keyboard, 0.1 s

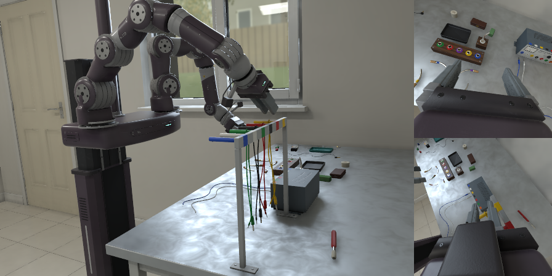R 177 106 1029, 54 70 46, 65 0 -76, 22. L 179 283 1513, 72 61 -32, -38 -3 -92, 94. Base. Camera 1243, -1 18 98, 100 6 0

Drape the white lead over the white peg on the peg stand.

R> a17 f1 w10
